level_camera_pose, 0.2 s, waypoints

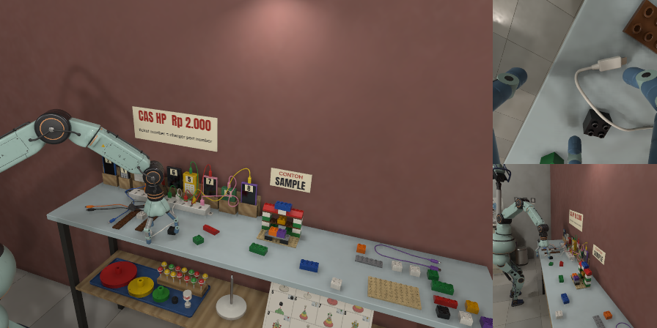R -312 796 1160, 1 100 2, 36 -2 93, 115, tips 0 -65 146, 57 33 147, -57 33 147. Base. Camera 829, 1 39 92, 100 -4 0
R422699540501600502536498593115t500500500i500500500m500500500 B500500500

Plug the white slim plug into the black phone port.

hold
